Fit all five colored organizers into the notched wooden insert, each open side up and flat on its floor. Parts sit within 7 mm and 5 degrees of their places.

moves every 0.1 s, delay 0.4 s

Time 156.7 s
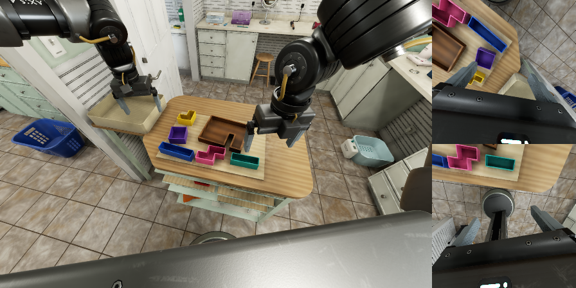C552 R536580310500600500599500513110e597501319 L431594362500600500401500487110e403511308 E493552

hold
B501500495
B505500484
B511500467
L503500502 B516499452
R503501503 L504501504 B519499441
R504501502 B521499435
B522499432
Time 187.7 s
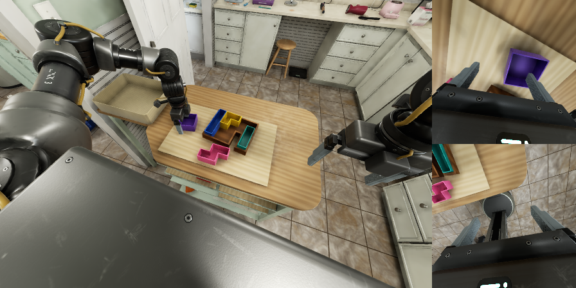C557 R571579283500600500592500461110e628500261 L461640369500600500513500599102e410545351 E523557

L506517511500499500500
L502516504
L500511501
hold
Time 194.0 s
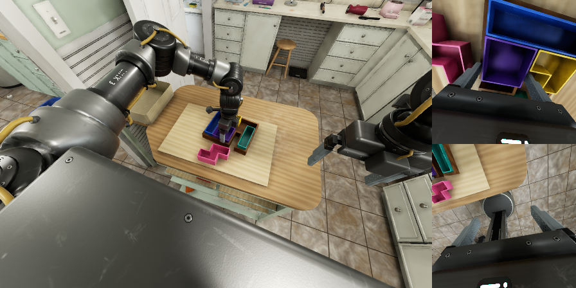C557 R571579283500600500592500461110e628500261 L514646359501600499546500589094e460548356 E523557

L498468497e494476500
L493468488501498500500e490476500
L483482472500496500500e483485501
L476496460500494500500e481497502
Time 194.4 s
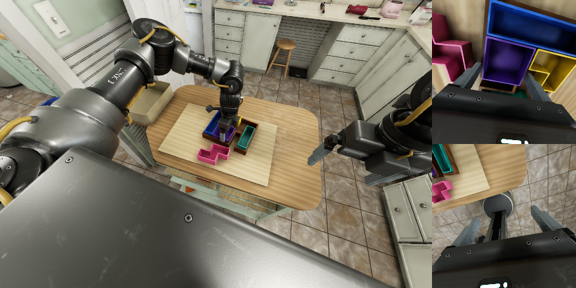C557 R571579283500600500592500461110e628500260 L514642359501600500546500589094e459545356 E523557

L473503457500493500500
L475508459499494500508
L479512464499495501500
L485514474499496501500
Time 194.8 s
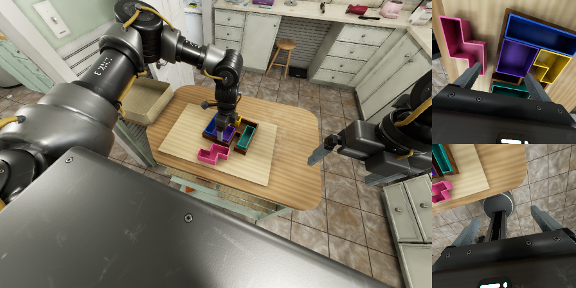C557 R571579283500600500592500461110e628500261 L508633349501600501541499591094e453539356 E523557

L492513486
L497510495
L499505499500500500500
hold
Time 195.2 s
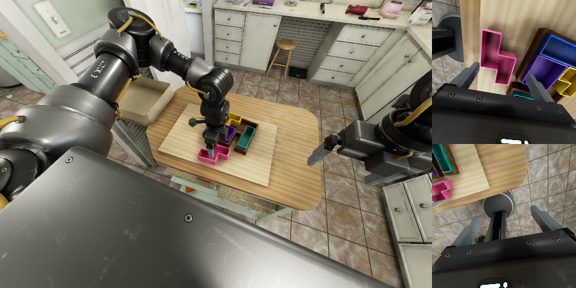C557 R571579283500600500592500461110e628500261 L499638334501600500534499594102e449543357 E523557

hold
hold
L500506500
L500512500
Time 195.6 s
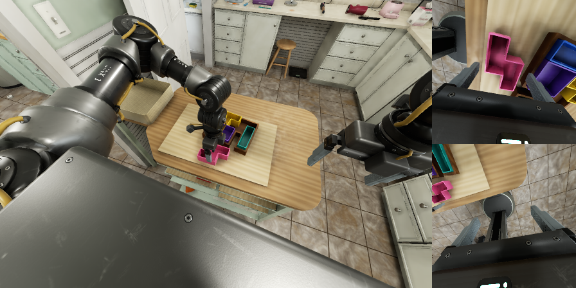C557 R571579283500600500592500461110e628500261 L498641332500600500533500594102e449546357 E523557

L500515500
L500515500
L500511500
L499505499500500500497
hold
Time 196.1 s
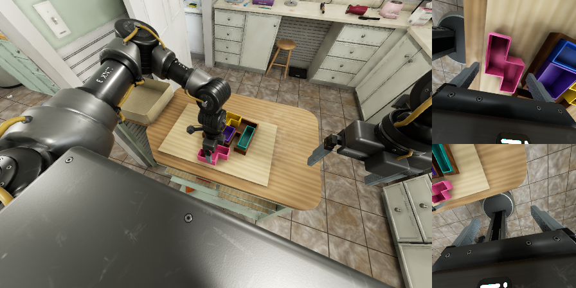C557 R571579283500600500592500461110e628500261 L498644333500600500534500594102e449549357 E523557

L500500500
hold
L500500500500500500497
hold
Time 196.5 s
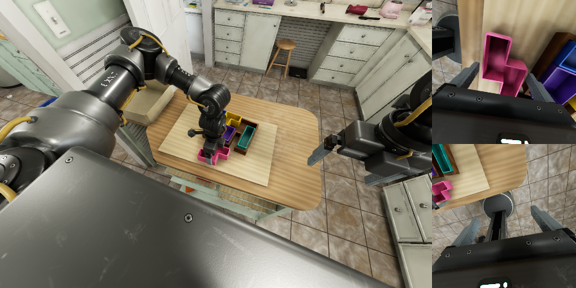C557 R571579283500600500592500461110e628500261 L498648332500600500534500594102e449552357 E523557

L500500500500500500497
hold
L500499500500500500497
hold
